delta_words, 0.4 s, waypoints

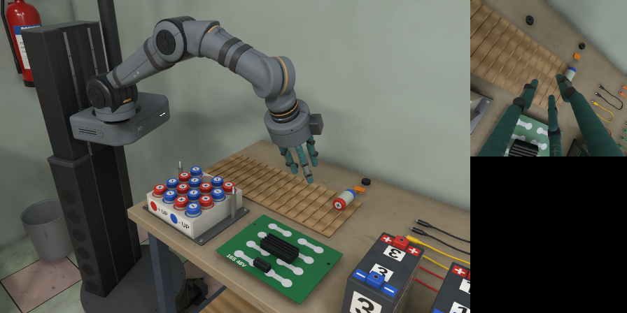R 178 448 786, 35 89 30, 73 -46 50, 47. Base. Camera 563, 0 46 89, 100 0 0

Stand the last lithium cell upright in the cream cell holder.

R right 90 down 46 near 12 tipaway 3 ccw 9 tipright 15 B500500500
